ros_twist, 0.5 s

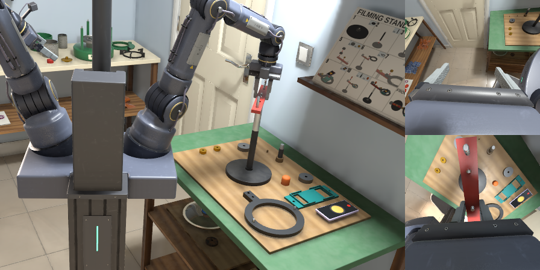R 197 -556 1119, 0 0 -100, -37 -93 0, 32. L 371 204 1193, 46 -61 -64, -87 -45 -20, 110. Base. Camera -1337 -54 1717, 88 -17 -44, -14 -98 10

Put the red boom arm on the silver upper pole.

right_twist: {linear: {x: -0.001, y: -0.001, z: -0.003}, angular: {x: 0.00, y: 0.00, z: 0.00}}
right_gripper: {position: 0.044}
left_twist: {linear: {x: 0.000, y: 0.000, z: 0.000}, angular: {x: 0.00, y: 0.00, z: 0.00}}
left_gripper: {position: 0.110}
cmd_vel: {linear: {x: 0.000, y: 0.000}, angular: {z: 0.000}}
